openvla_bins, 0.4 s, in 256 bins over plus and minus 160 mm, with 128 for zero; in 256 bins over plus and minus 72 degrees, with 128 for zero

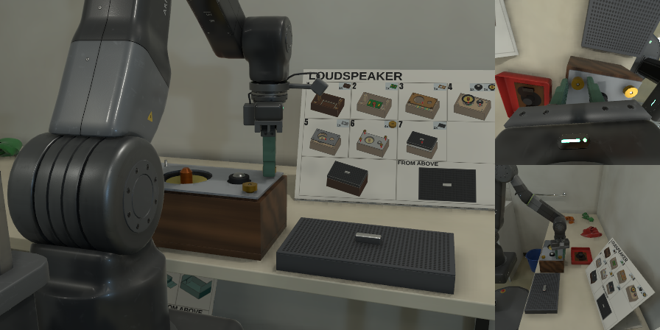R 40 2 988, 1 97 26, -7 26 -96, 36. Base. Camera 381, -1 -97 -26

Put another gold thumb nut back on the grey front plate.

108 101 127 128 117 125 95 128 128 128
